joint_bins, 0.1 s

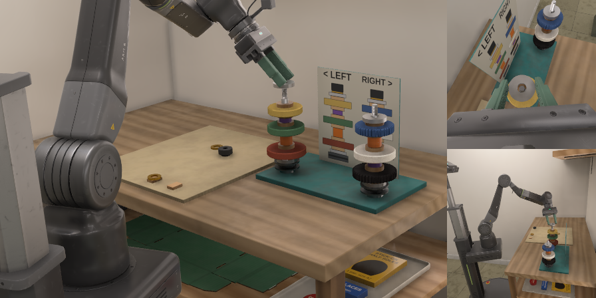R joints 0 37 79 -43 70 -74, 604 -190 232, 1 -64 -77, -100 -2 0, 47. Torso joints 471. Base. Camera -926 -705 617, 87 38 -32, 38 -92 -6

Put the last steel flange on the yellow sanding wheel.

128 129 128 128 127 128 88 128 128 128 128
